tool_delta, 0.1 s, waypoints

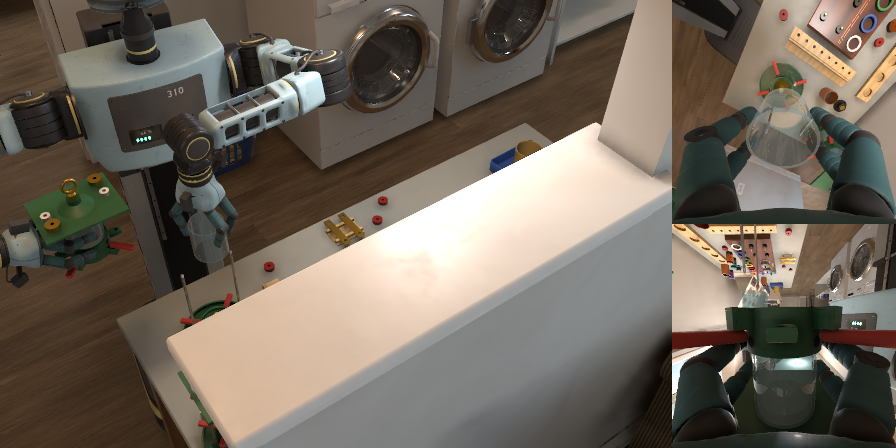R -477 977 951, 80 25 54, -56 0 83, 70, tips 19 -42 131, 19 44 131, -19 39 131, -19 -39 132. L -262 1023 1000, 1 100 1, 90 0 -43, 53, tips 19 33 131, 19 -35 131, -19 -35 131, -19 34 131. Base. Camera 1343, -1 71 70, 100 2 0

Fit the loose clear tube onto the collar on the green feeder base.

R498501501500499501484t499513499i503479499m503482498r503517499 L487491512500499503485t499483496i500525494m500525494r500478495 B500500500
